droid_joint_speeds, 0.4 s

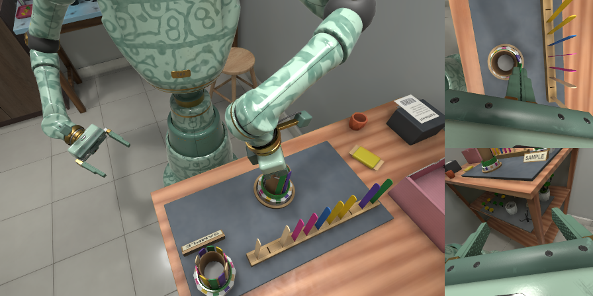R joints -22 41 -7 98 -70 50 -115, 324 -241 847, 50 80 -33, 83 -55 -6, 110. L joints 88 28 -101 85 -146 115 109, 513 223 979, 2 38 -92, 100 -4 1, 0. Torso joints 402. Base. Camera 803 70 1495, -59 4 -81, 12 99 -4

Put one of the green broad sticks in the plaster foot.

[0.00, 0.00, 0.00, 0.00, 0.00, 0.00, 0.00, 0.00, -0.05, 0.00, 0.00, -0.02, -0.02, -0.05, 0.02, 1.00, 0.000, 0.000, 0.000, 0.000]
